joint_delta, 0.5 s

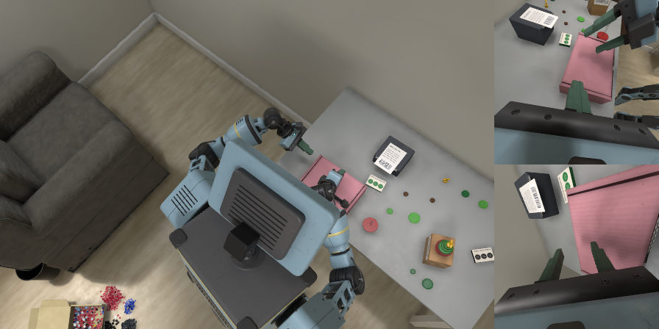R joints 47 -1 -60 94 0 -85 -42, 481 80 129, 63 15 -76, -73 -19 -65, 52. L joints 31 41 -17 97 -92 73 -59, 471 236 145, 21 -75 -62, -96 -27 -1, 0. Torso joints 500. Base. Camera 53 -243 1689, 12 36 -92, 76 -63 -15

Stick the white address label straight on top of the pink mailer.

R551538554371519649476496 L493503503509497494509500 B500500500
